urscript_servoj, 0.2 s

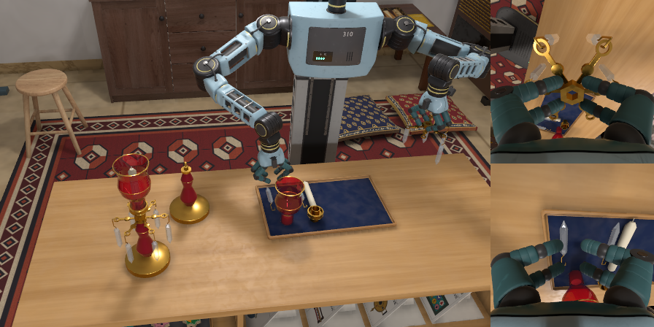R joints 63 54 -79 101 -104 77 123, 469 -220 67, 2 10 -99, -22 97 9, 20, tips 19 -18 109, 19 18 109, -19 18 109, -19 -18 109. L joints 57 67 -47 122 -94 107 84, 398 277 232, -1 1 -100, 83 55 0, 21, tips 19 19 109, 19 -19 109, -19 -19 109, -19 19 109. Torso joints 664. Base. Camera 1699 -316 1118, -78 0 -62, 0 100 1
servoj([1.0961, 0.9412, -1.3807, 1.7554, -1.8232, 1.3411, 2.1527]) # right
rq_move(209) # right
set_thumb([0.019, -0.018, 0.109]) # right
set_index([0.019, 0.018, 0.109]) # right
set_middle([-0.019, 0.018, 0.109]) # right
set_ring([-0.019, -0.018, 0.109]) # right
servoj([1.0031, 1.1687, -0.8227, 2.1322, -1.6400, 1.8749, 1.4602]) # left
rq_move(206) # left
set_thumb([0.019, 0.019, 0.109]) # left
set_index([0.019, -0.019, 0.109]) # left
set_middle([-0.019, -0.019, 0.109]) # left
set_ring([-0.019, 0.019, 0.109]) # left
set_torso([0.664])
set_base([0.000, 0.000, 0.0000])

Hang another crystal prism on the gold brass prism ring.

servoj([1.0901, 0.8373, -1.4262, 1.6120, -1.9044, 1.3641, 2.1977]) # right
rq_move(210) # right
set_index([0.019, 0.019, 0.109]) # right
set_ring([-0.019, -0.019, 0.109]) # right
servoj([1.0015, 1.1680, -0.8185, 2.1321, -1.6370, 1.8780, 1.6039]) # left
rq_move(240) # left
set_thumb([0.019, 0.011, 0.103]) # left
set_index([0.020, -0.007, 0.100]) # left
set_middle([-0.018, -0.007, 0.100]) # left
set_ring([-0.018, 0.006, 0.100]) # left
set_base([0.000, 0.000, -0.0002])
